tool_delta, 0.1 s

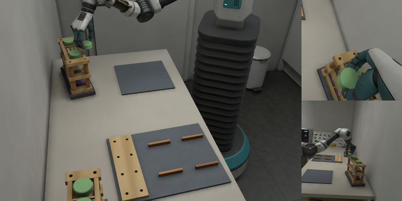R -291 676 1299, 1 100 -1, -50 0 -86, 45, tips 14 14 124, 23 74 125, 6 74 125, -10 43 56, -22 41 51. Base. Camera 912, 1 61 79, 100 -1 0

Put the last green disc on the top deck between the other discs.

R455512484500499520485t501518498i499493498m500490497r500499500l501499501 B500500500
